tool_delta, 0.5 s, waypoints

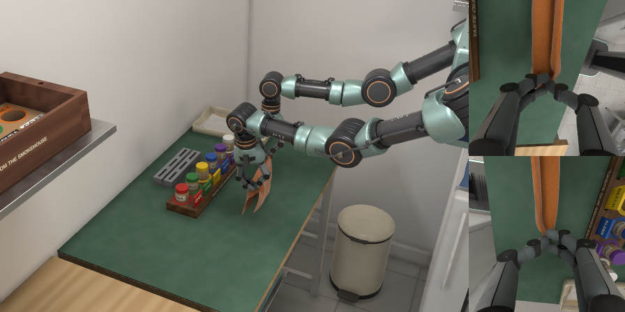R 128 969 1542, 0 100 -6, -97 1 25, 0, tips 0 -5 142, 12 7 145, -12 5 144. L 78 969 1357, 18 98 4, 96 -17 -24, 0, tips 0 7 142, 12 -4 145, -12 -6 144. Base. Camera 1106, 1 54 84, 100 -2 0

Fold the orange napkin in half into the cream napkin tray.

R508502517501502514500t500516491i500486494m500487494 L493471511510495515500t500485492i500514493m500512494
